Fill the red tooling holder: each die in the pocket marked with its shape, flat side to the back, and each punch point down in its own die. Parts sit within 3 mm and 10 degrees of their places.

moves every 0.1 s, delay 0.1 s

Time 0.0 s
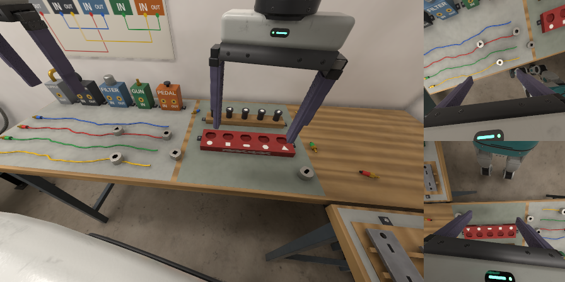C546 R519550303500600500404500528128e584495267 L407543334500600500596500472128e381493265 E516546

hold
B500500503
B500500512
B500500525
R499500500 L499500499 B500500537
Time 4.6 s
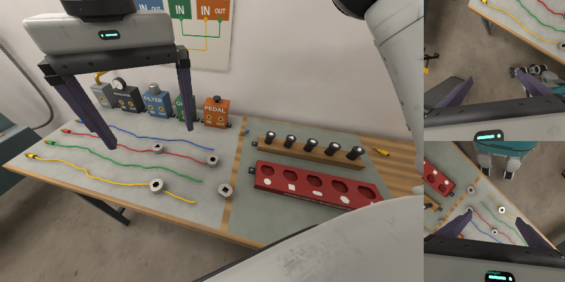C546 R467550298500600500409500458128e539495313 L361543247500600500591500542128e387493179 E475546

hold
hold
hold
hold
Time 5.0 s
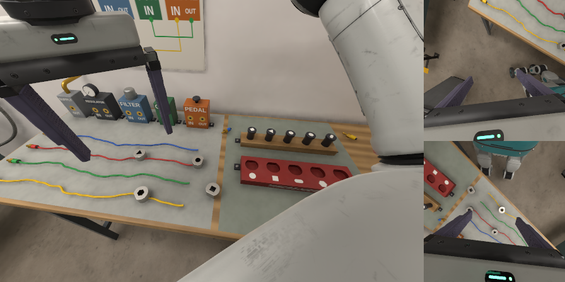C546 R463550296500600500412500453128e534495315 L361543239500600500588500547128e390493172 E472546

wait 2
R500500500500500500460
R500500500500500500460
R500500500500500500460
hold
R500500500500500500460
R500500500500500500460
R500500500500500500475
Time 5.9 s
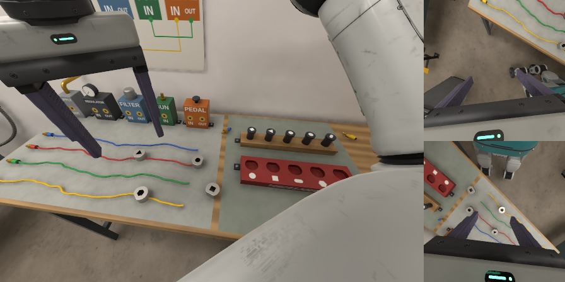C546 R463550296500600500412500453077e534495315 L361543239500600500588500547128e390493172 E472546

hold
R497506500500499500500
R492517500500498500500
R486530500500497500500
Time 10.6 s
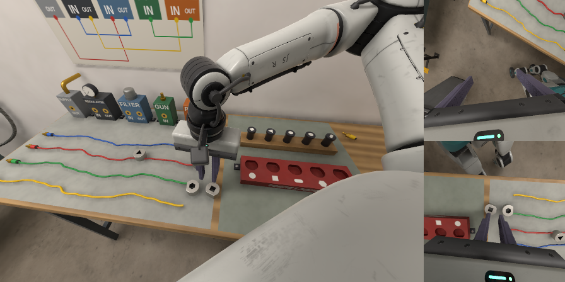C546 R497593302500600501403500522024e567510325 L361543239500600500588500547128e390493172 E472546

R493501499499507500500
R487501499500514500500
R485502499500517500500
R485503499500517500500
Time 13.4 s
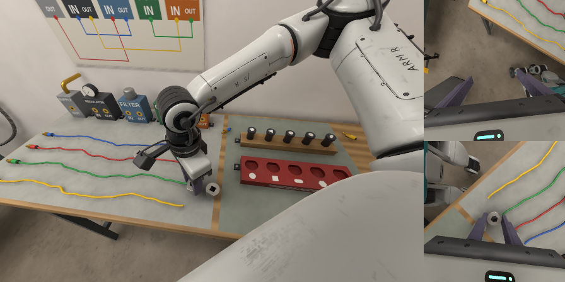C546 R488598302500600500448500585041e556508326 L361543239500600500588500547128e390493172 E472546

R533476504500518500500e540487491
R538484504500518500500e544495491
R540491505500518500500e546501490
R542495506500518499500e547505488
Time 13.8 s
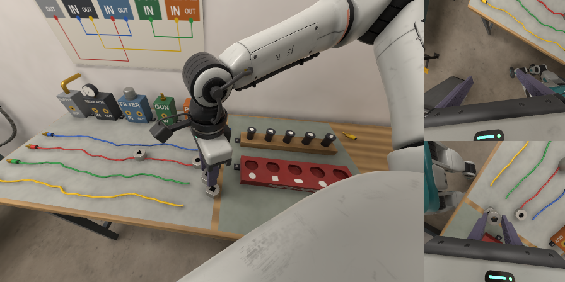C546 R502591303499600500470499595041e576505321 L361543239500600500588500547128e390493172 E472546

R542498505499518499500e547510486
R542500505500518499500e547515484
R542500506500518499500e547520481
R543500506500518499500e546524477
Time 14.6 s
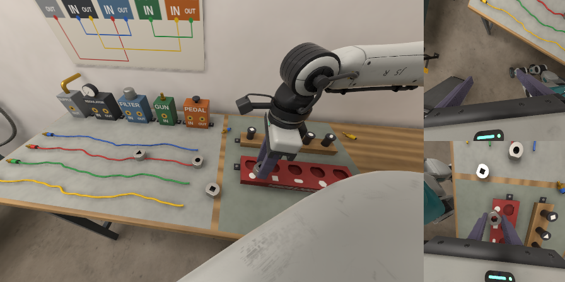C546 R539590308499600500526500597041e617528300 L361543239500600500588500547128e390493172 E472546

R543500505500517499500
R543500506500518498500
R543500506500518498500e515535464
R543500506500518499500e512524462
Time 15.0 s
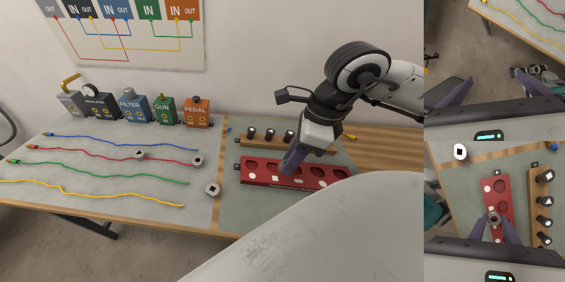C546 R558590310499600500551501586041e626548283 L361543239500600500588500547128e390493172 E472546

R544500506500518499500e511513460
R543501506500518498500e510505462
R541507505500518498500e508500463
R536514505500517499500e506496465
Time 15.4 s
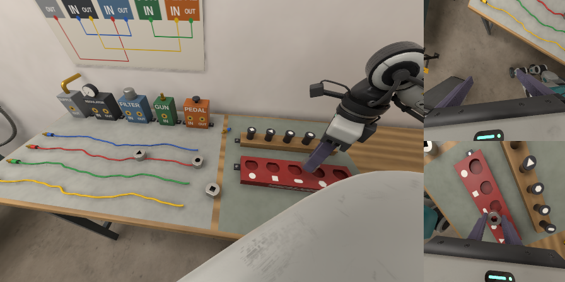C546 R578592313499600500575501566041e631552266 L361543239500600500588500547128e390493172 E472546

R524518504500513499500e504492475
R512519502500509499500e503490484
R504512501501505499500e502492491
Re501498496
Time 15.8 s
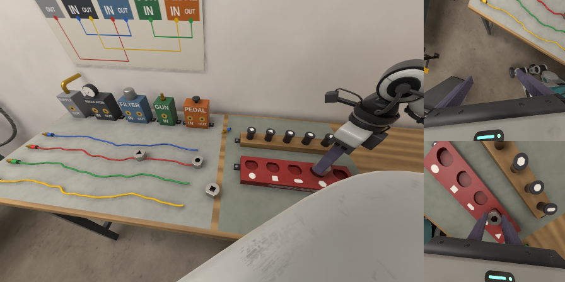C546 R585599313500600500584501554041e632549257 L361543239500600500588500547128e390493172 E472546

hold
R500499500
hold
R500501501
R500503501499501500500e501494501
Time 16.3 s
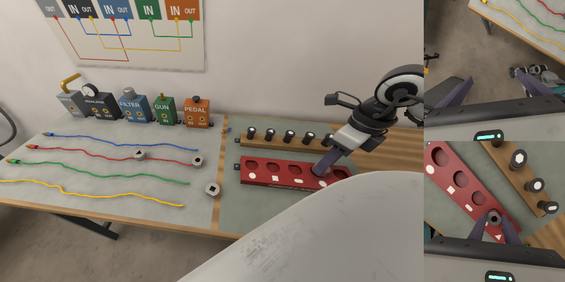C546 R585599314500600501584500554041e632549257 L361543239500600500588500547128e390493172 E472546

R500504500e501491500
R500505500500500500500e501493498
R500507500
R500507500
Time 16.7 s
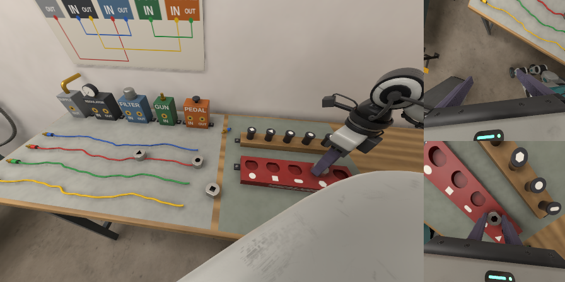C546 R585602314500600500585500553041e633546257 L361543239500600500588500547128e390493172 E472546

R500504500
hold
R500500500
hold
R500500500500500500521
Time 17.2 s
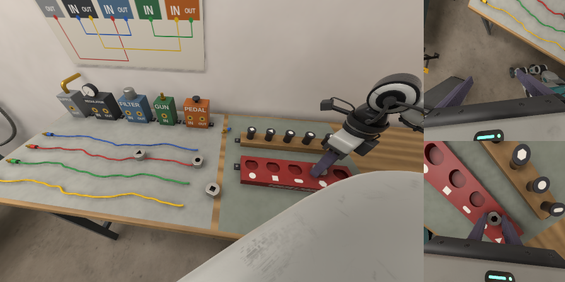C546 R585603314500600500585500553041e633546256 L361543239500600500588500547128e390493172 E472546

hold
hold
hold
hold
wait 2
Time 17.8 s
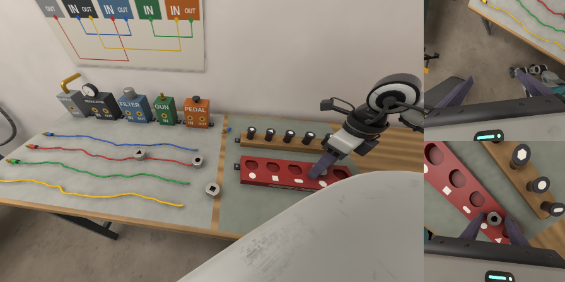C546 R585603314500600500585500553062e633546256 L361543239500600500588500547128e390493172 E472546

hold
R498489500
R494480501e500493509
R477484502e499487524
R460492504
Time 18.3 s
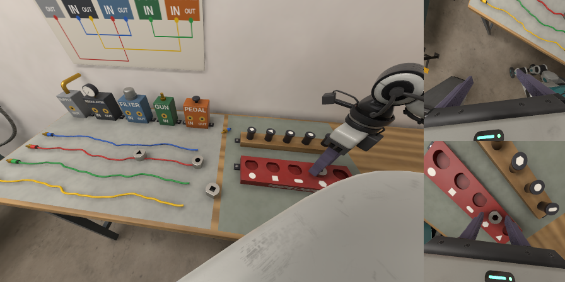C546 R581598315500600500585500553062e632543262 L361543239500600500588500547128e390493172 E472546

R452497506
R450499507500499500500
R450500506
R449500506
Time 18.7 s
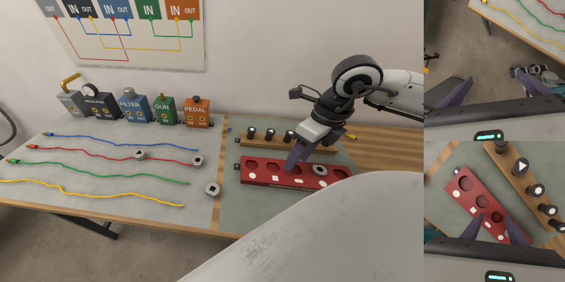C546 R559597317501600500584499554062e626538286 L361543239500600500588500547128e390493172 E472546

R449500506
R450500506
R450500506e460491545
R450500506500499501500e459490540
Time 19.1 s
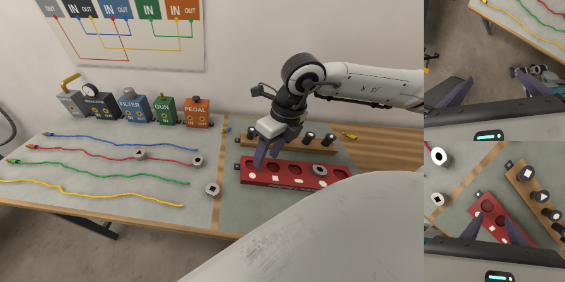C546 R536597320501600500584499554062e610535309 L361543239500600500588500547128e390493172 E472546

R449500507
R449500506
R449500506
R450500506
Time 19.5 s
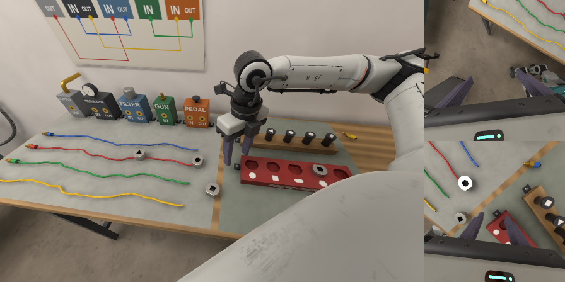C546 R514597322501600499584500555062e588532324 L361543239500600500588500547128e390493172 E472546

R450500506501499501500
R451501506
R457509506
R466518505e468503505
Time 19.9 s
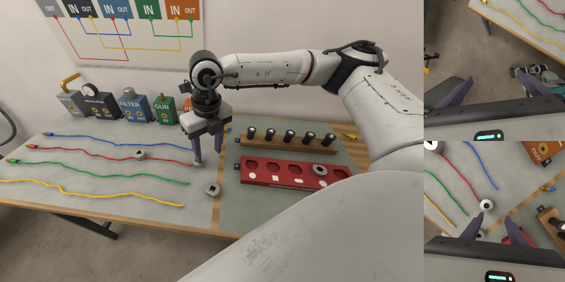C546 R493598325501600500583499555062e567532330 L361543239500600500588500547128e390493172 E472546

R482522503e484507503
R495521501e496509501
R501514500e502506500
hold
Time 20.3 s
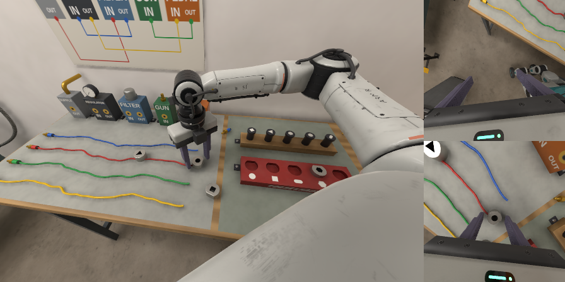C546 R488607325501600500583500555062e562535331 L361543239500600500588500547128e390493172 E472546

hold
hold
R500500501500500500466
hold
R500500500
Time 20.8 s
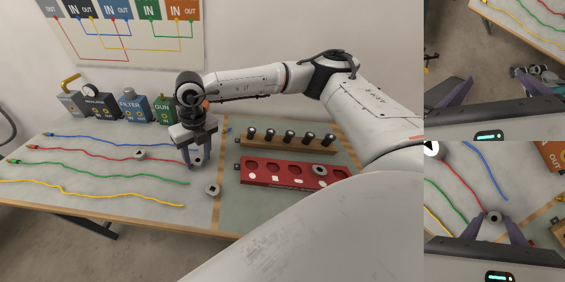C546 R488607326500600500583500555062e562535331 L361543239500600500588500547128e390493172 E472546

hold
hold
hold
hold
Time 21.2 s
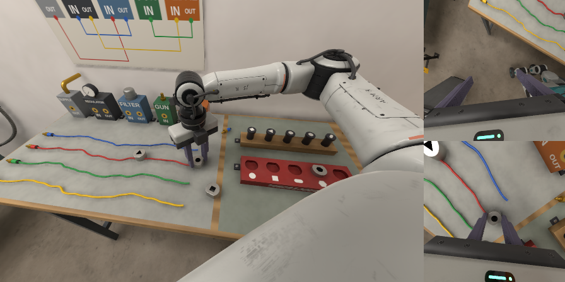C546 R488607325500600500583500555041e562535331 L361543239500600500588500547128e390493172 E472546

hold
R501491500500493500500
R503483500500486500500
R506480499500483500500
R510481498500482500500
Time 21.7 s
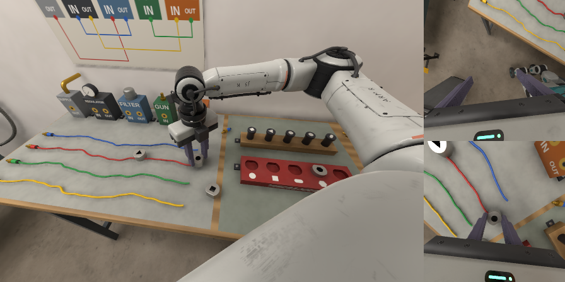C546 R489602325500600500575500566041e564533331 L361543239500600500588500547128e390493172 E472546

R514483499500481500500
R517487499499481500500
R519491498499481500500
R520493498500481500500
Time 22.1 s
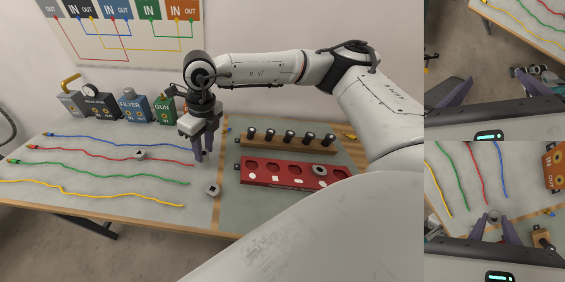C546 R495596325499600500552500585041e572531329 L361543239500600500588500547128e390493172 E472546

R520495498500481499500
R520497498500481499500
R521498498500482500500
R521499498500482500500
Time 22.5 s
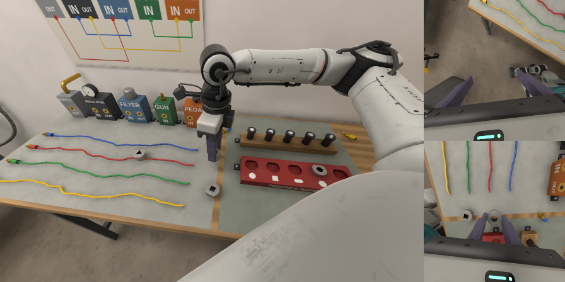C546 R504594324500600500525500597041e581531327 L361543239500600500588500547128e390493172 E472546

R521500498500481500500
R521500498500481499500
R521499498500481499500
R521499497499481500500
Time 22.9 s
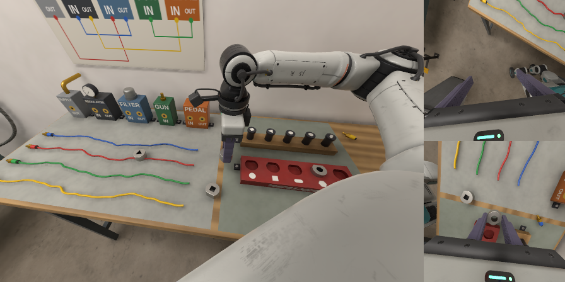C546 R514594323500600500496500600041e590533323 L361543239500600500588500547128e390493172 E472546

R521500497499481500500
R521500498500481500500e519499488
R521499498500481500500
R520499498500482500500
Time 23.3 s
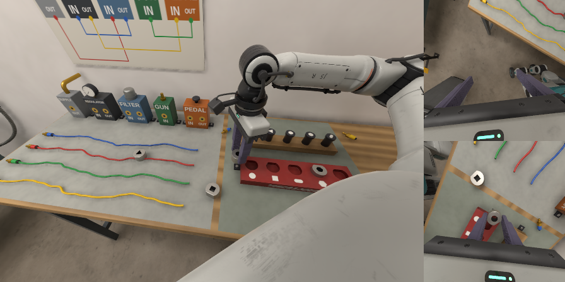C546 R523594322500600500467500594041e600533317 L361543239500600500588500547128e390493172 E472546

R520502498500482499500
R519505498500481499500
R515510498500482500500
R510513499500485500500
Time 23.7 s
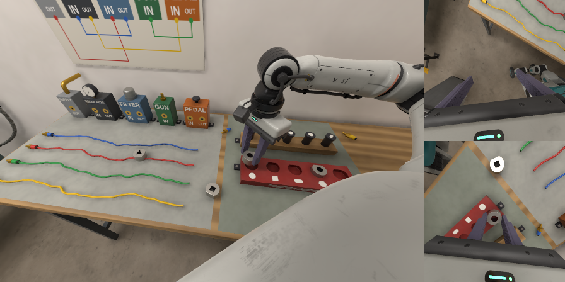C546 R532596321500600500441500581041e607535312 L361543239500600500588500547128e390493172 E472546

R505509500500491499500
hold
hold
hold
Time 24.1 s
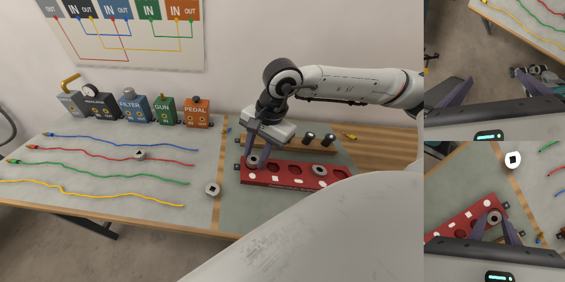C546 R534599321501600500433500574041e608536311 L361543239500600500588500547128e390493172 E472546

R499501499
R499503499500501501500
R499504499
R500505500
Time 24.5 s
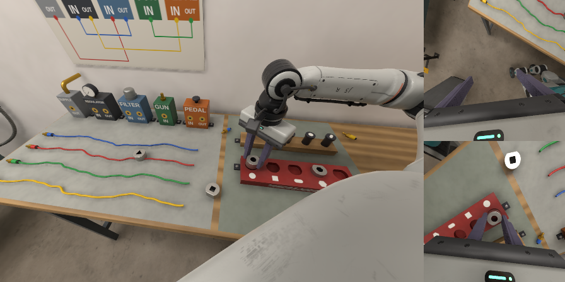C546 R533600321500600500433500574041e608536311 L361543239500600500588500547128e390493172 E472546

R500507500
R500508500
R500505500
hold
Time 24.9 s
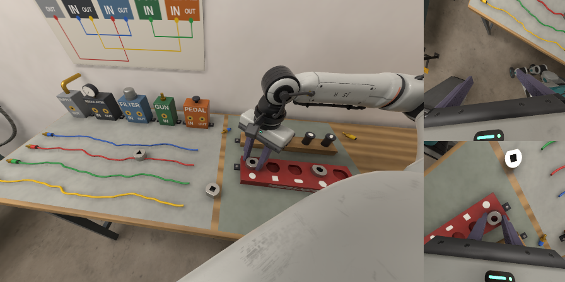C546 R533604321500600500433500575041e608537311 L361543239500600500588500547128e390493172 E472546

hold
R500500500500500500521
hold
hold
hold
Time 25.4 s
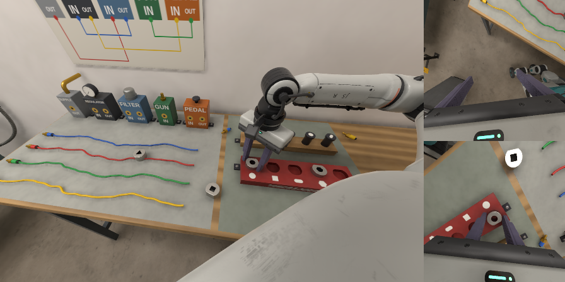C546 R533604321500600500433500575063e608537311 L361543239500600500588500547128e390493172 E472546

hold
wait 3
R499490499
R495480497
R482483489
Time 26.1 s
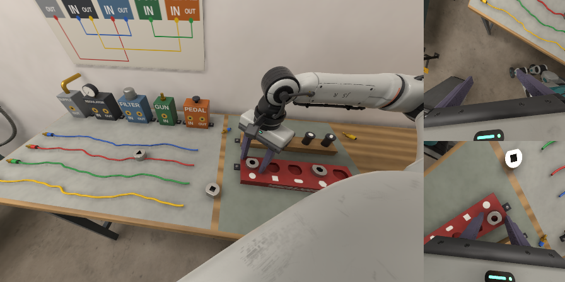C546 R533600321499600500433500575062e607536311 L361543239500600500588500547128e390493172 E472546

R468492480e468493524
R461497475e459493528
R460500473e455493526
R459501472
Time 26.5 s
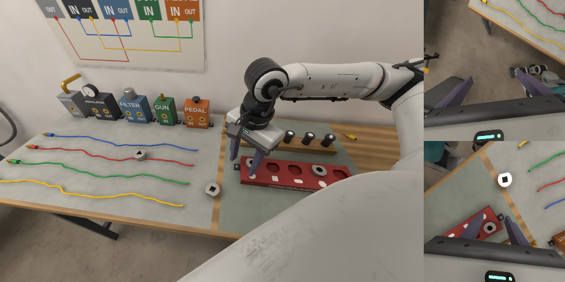C546 R519597312500600500433500575062e590534323 L361544239500600500588500547128e390494172 E472546

R460501473
R466509478
R474519483
R486523491
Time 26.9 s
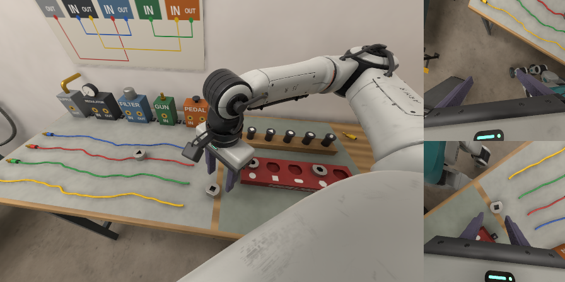C546 R503600301501600500433500575062e570534330 L361543239500600500588500547128e390493172 E472546

R496521497
R500512500
hold
R500500500
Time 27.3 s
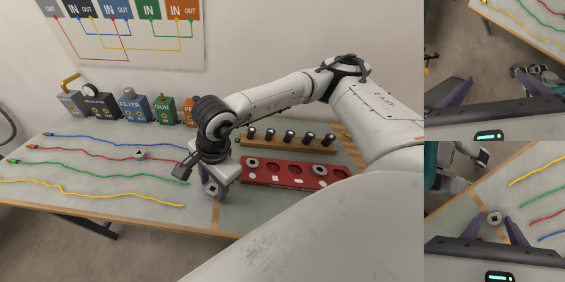C546 R500607299500600500433500575062e569537330 L361543239500600500588500547128e390493172 E472546

hold
R500500500500500500466
hold
hold
hold
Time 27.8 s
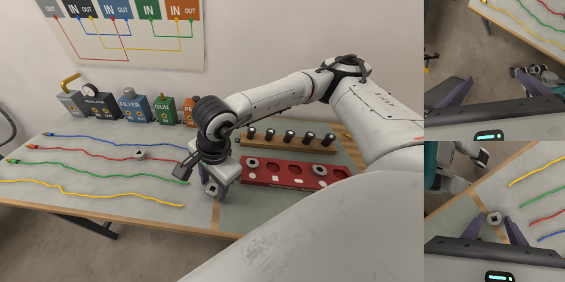C546 R500607299500600500433500575042e569537330 L361543239500600500588500547128e390493172 E472546

hold
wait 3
R500494501500506500500
R501487501500513500500
R502484501500517500500
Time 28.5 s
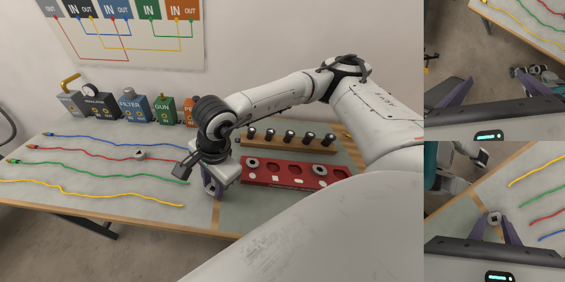C546 R501605299500600500438500579041e569536330 L361543239500600500588500547128e390493172 E472546

R504484501500518500500e504488498
R506486502500518500500
R508487503500518500500
R509489503500518500500
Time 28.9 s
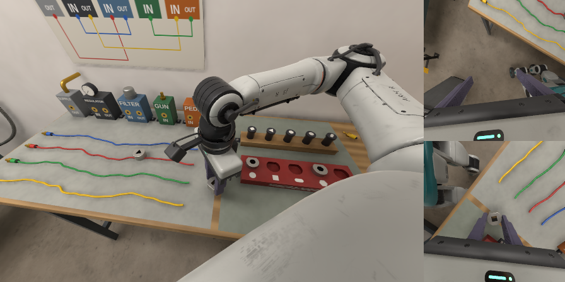C546 R503598300500600500462500593041e573531329 L361542239500600500588500547128e390493173 E472546

R510490504500518500500
R511491504500518500500
R512493504500518500500
R513494505500518499500
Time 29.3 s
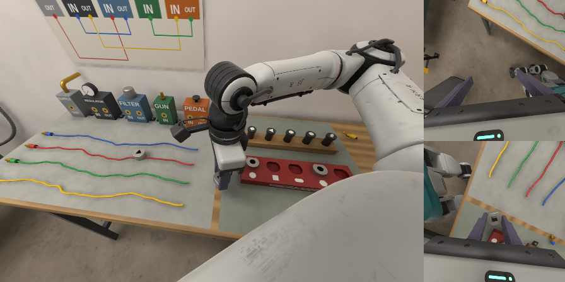C546 R507594302499600500490500599041e579530327 L361542239500600500588500547128e390493172 E472546

R513495505500518499500
R513496505500518500500
R513496505500518500500
R513497505500518500500
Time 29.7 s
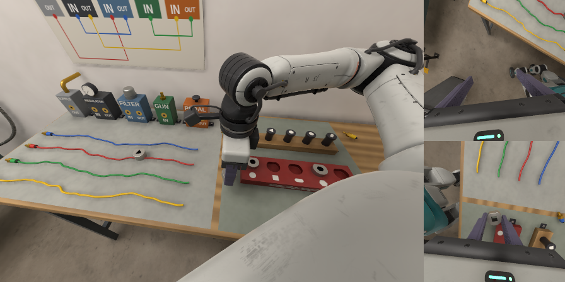C546 R513592304500600500518500598041e586529324 L361542239500600500588500547128e390493172 E472546

R514498505500518500500e516498492
R514499505500518499500e517498493
R513499505500518499500e515500493
R514499505500517500500e516500490
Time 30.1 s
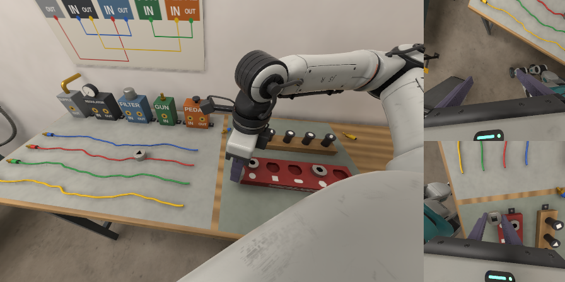C546 R519593306500600500545500589041e593531321 L361544239500600500588500547128e390494172 E472546

R514499505500518500500
R514499505500518500500
R513499505500518499500
R513499505500518500500
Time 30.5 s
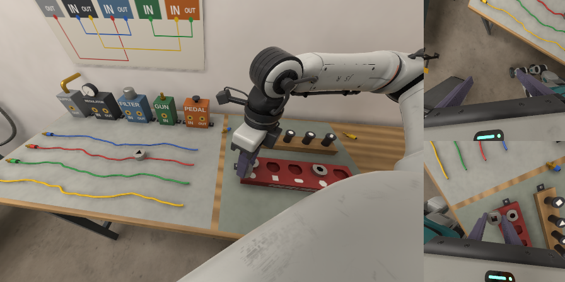C546 R525592309500600500568500574041e600530316 L361543239500600500588500547128e390493172 E472546

R513500506501518500500
R514500506501518500500
R514499505500518500500
R514499505500518500500
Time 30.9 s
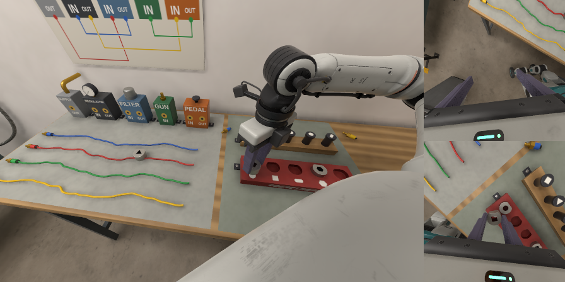C546 R532592311500600500587500549041e607532311 L361543239500600500588500547128e390493172 E472546

R514499505500518499500
R514500505500518499500
R513500505500518500500
R513499505500518500500
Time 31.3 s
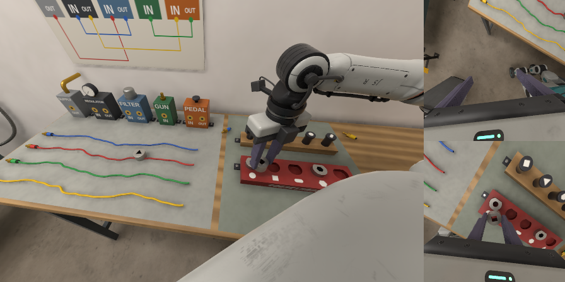C546 R538592313500600500597500526041e613534306 L361543239500600500588500547128e390493172 E472546

R514499505500518500500
R514500505500518500500
R513501505500518500500
R513503505500518499500
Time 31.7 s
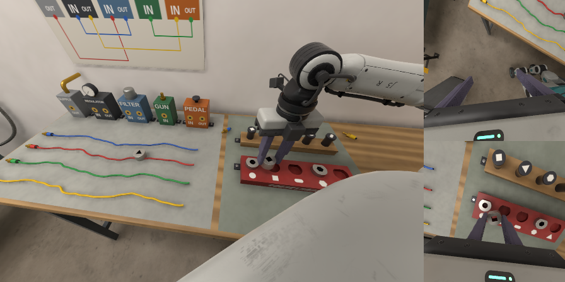C546 R544592316500600500600500494041e617535300 L361543239500600500588500547128e390493172 E472546

R513504505500518499500
R511507504500518500500
R509509503500517500500
R507511502500517500500
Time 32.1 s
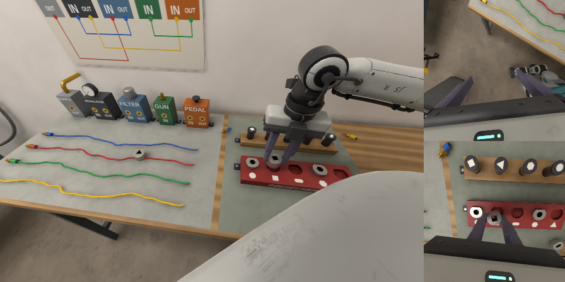C546 R549595318500600500595500470041e620536296 L361543239500600500588500547128e390493172 E472546

R503512501500515500500
R501507501501508500500
R500501500501502500500
R500499500
